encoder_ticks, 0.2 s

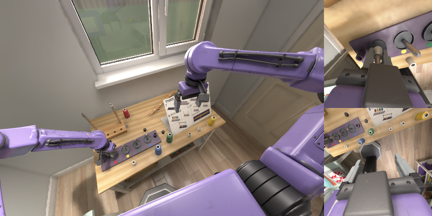R joints 157 56 44 122 -22 -105 84, 391 -231 429, 0 0 -100, 0 -100 0, 94. L joints 110 24 24 103 -66 -37 49, 449 211 63, 0 0 -100, -35 -94 0, 26. Torso joints 829. Base. Camera 125 -24 782, 62 -21 -76, -31 -95 0
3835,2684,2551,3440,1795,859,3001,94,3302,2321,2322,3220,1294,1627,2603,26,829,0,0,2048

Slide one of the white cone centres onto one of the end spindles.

3835,2684,2550,3441,1794,860,3001,94,3274,2309,2317,3201,1275,1648,2608,21,830,0,0,2048
